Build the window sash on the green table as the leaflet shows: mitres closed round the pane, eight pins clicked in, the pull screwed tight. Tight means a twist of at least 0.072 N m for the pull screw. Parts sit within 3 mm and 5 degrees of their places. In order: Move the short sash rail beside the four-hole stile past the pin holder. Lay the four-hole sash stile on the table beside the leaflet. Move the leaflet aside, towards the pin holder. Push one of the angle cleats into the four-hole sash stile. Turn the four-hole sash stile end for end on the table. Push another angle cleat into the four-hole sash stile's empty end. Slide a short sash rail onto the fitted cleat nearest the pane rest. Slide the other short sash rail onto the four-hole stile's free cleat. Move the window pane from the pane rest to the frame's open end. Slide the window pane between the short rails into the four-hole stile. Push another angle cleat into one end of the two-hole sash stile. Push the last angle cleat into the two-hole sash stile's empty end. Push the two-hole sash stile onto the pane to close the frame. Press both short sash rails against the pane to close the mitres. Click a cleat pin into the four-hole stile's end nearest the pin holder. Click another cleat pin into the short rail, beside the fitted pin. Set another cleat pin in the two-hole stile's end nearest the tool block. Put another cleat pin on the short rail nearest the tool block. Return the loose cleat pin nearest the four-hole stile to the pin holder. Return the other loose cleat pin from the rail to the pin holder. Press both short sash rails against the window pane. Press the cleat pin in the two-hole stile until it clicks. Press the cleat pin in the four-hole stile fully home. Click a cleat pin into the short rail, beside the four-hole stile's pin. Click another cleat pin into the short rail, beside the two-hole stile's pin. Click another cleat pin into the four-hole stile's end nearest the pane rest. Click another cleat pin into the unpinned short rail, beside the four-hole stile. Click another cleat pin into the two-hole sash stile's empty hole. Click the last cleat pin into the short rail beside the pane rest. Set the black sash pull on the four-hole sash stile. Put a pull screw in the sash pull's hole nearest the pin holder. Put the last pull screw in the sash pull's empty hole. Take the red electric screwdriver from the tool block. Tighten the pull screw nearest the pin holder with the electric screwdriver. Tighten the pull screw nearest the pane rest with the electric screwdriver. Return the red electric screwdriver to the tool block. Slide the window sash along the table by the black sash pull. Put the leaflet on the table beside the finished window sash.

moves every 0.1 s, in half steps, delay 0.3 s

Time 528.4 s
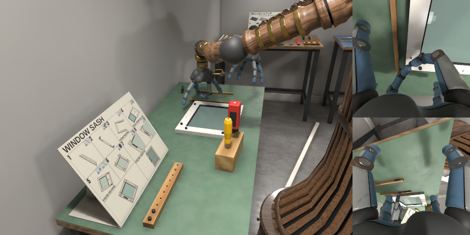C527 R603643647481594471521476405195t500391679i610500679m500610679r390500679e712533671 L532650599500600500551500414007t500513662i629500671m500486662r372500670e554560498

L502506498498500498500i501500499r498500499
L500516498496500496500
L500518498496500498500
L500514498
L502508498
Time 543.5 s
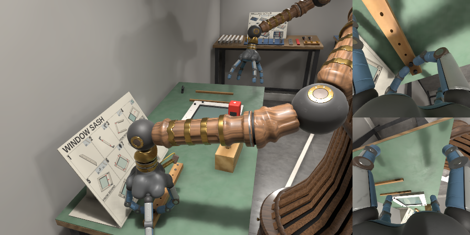C527 R603642647481594472521476405195t500391679i610500679m500610679r390500679e712533671 L476657400500600500600500502021t500520662i646500658m500480662r354500658e576565380

Lt500496501m500504501
Lt500496501m500504501
Lt500496501m500504501
Lt500501500m499500500
Lt500499499i497500503m500502498r503500502
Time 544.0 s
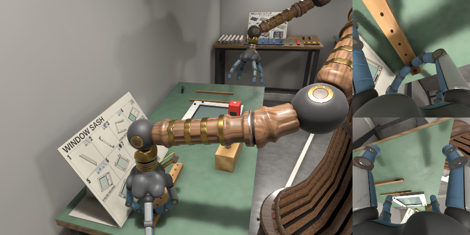C527 R603642647481594471521476405195t500391679i610500679m500610679r390500679e712533671 L476657400500600500600500502011t500515662i646500658m500484662r354500658e576565380

Lt500498498i493500506m500504497r507500506
L504498500i492500506r508500506
L504490500i492500506r508500506
L502478500i492500506r508500506
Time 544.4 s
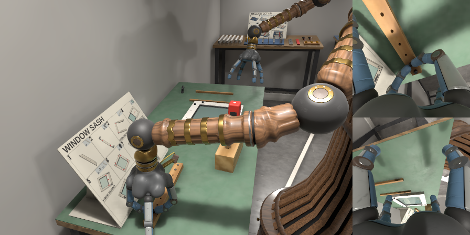C527 R603642647481594471521476405195t500391679i610500679m500610679r390500679e712533671 L476657400500600500600500502008t500514662i645500658m500486662r355500658e576565380

L502466502i492500505r508500505
L507456516i492500505r508500505
L512454537i492500505r508500505e497484490
L518470567i493500504r507500504e492494501
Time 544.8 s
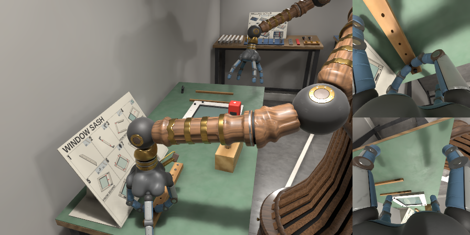C527 R603642647481594472521476405195t500391679i610500679m500610679r390500679e712533671 L476655400500600500600500502007t500513662i636500666m500486662r365500666e577564379

L524488591i493500504r507500504e491510515
L527498603e489518523
L526498601e488518525
L528500600e484516527
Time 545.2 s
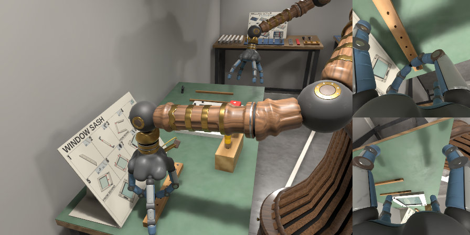C527 R603642647481594472521476405195t500391679i610500679m500610679r390500679e712533671 L478647408499600500600501502007t500513662i626500672m500487662r374500672e577562377

L528500600e482516529
L530498600e480516533
L532498598e480516535
L534498598e480516535
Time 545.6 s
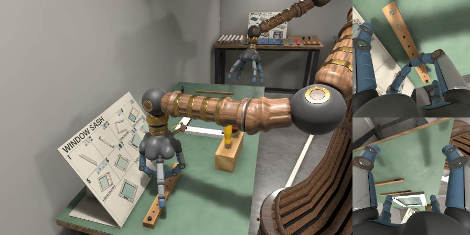C527 R603642647481594471521476405195t500391679i610500679m500610679r390500679e712533671 L484647431499600500600501502007t500513662i622500674m500487662r378500674e576566381

L536498596e480518537
L540498596e482518539
L544500593e482518539
L548500591e484518539
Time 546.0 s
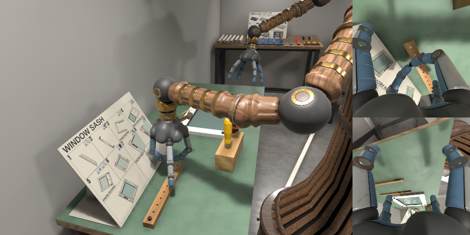C527 R603642647481594471521476405195t500391679i610500679m500610679r390500679e712533671 L491647453500600500600500502007t500513662i621500674m500487662r379500674e572570388

L552498589e485518541
L554498589e487518543
L556498589e485520547
L554498587e485518549
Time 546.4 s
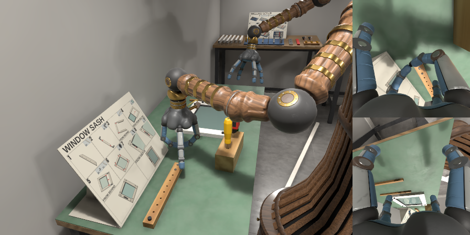C527 R603643647481594471521476405195t500391679i610500679m500610679r390500679e712533671 L500646475500600500600500502007t500513662i621500674m500487662r379500674e569574396

L554500587e483518553
L554498587e484516557
L556498587e484516559
L558498587e486514563
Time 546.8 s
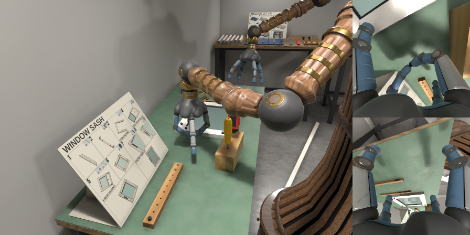C527 R603642647481594471521476405195t500391679i610500679m500610679r390500679e712533671 L512646495500600500600500502007t500513662i621500674m500487662r379500674e566578406

L560498586e486514565
L559498582e488514565
L563500580e492516565
L567498578e496514564
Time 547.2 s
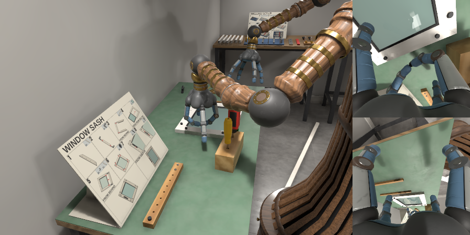C527 R603642647481594471521476405195t500391679i610500679m500610679r390500679e712533671 L524646515500600500600500502007t500513662i621500674m500487662r379500674e563581418

L571496576e498512566
L573498574e500512566
L577498571e502514566
L577498569e504512568
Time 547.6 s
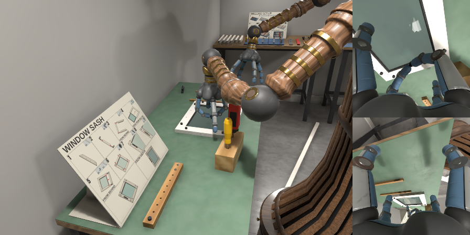C527 R603642647481594471521476405195t500391679i610500679m500610679r390500679e712533671 L538646534500600500600500502007t500513662i621500674m500487662r379500674e561584432

L577498569e506510570
L577498569e509508572
L579498569e509508574
L576498567e511506573
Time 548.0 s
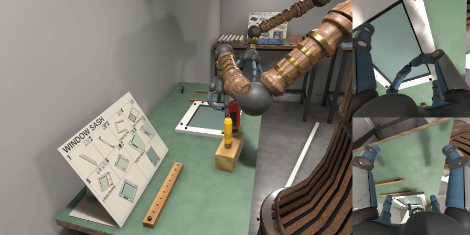C527 R603643647481594471521476405195t500391679i610500679m500610679r390500679e712533671 L554646550500600500600500502007t500513662i621500674m500487662r379500674e561587447

L570502560e514504567
L549516541e515504545
L527528520
L510518505
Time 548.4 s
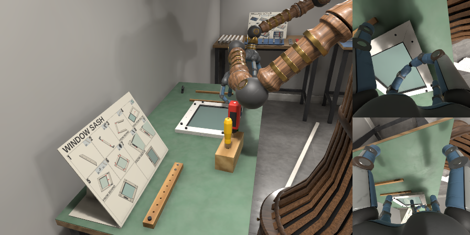C527 R603643647481594471521476405195t500391679i610500679m500610679r390500679e712533671 L571646566500600499600500502007t500513662i621500674m500487662r379500674e563589463

hold
hold
hold
hold
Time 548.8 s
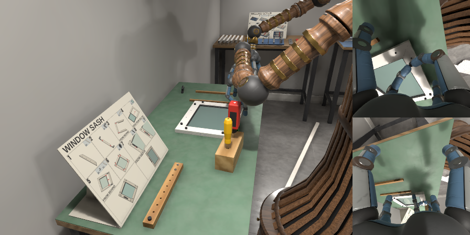C527 R603643647481594471521476405195t500391679i610500679m500610679r390500679e712533671 L578650573500600499600500502007t500513662i621500674m500487662r379500674e566590470

hold
hold
L500512496
L500522496500500498500
L500520496
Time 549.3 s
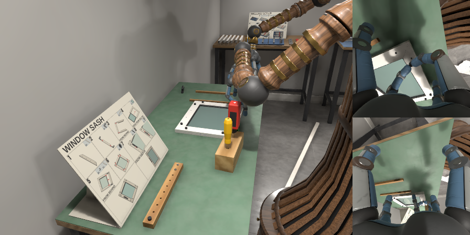C527 R603642647481594471521476405195t500391679i610500679m500610679r390500679e712533671 L578650573500600500600500502007t500513662i621500674m500487662r379500674e566590469

L500514498
hold
hold
hold
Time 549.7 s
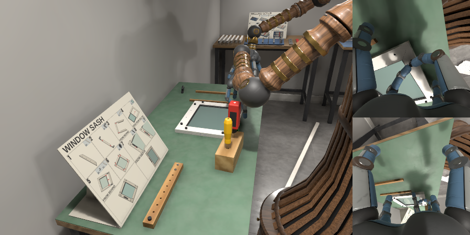C527 R603642647481594471521476405195t500391679i610500679m500610679r390500679e712533671 L578653573501600500600499502007t500513662i621500674m500487662r379500674e567591469

L504502498
L504504498
hold
L502500498
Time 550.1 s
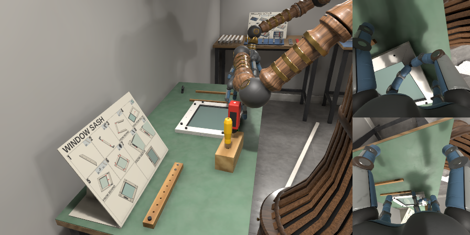C527 R603642647481594471521476405195t500391679i610500679m500610679r390500679e712533671 L578654573501600500600499502007t500513662i621500674m500487662r379500674e568592469

hold
hold
hold
L500500496
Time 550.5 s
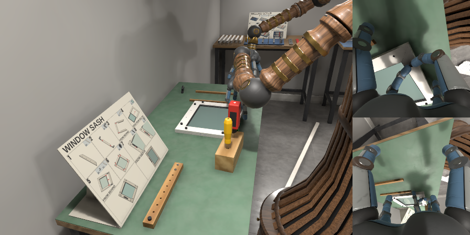C527 R603642647481594471521476405195t500391679i610500679m500610679r390500679e712533671 L578655573501600500600499502007t500513662i621500674m500487662r379500674e568592469

hold
L502502496
L502502498
L502502498
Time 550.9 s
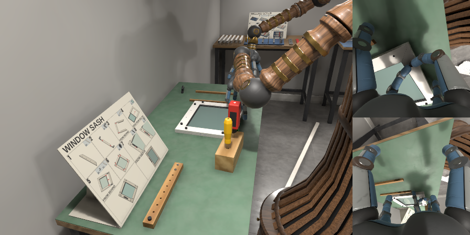C527 R603642647481594471521476405195t500391679i610500679m500610679r390500679e712533671 L578655573501600500600499502007t500513662i621500674m500487662r379500674e568592469

L502504498
hold
L502504498
hold
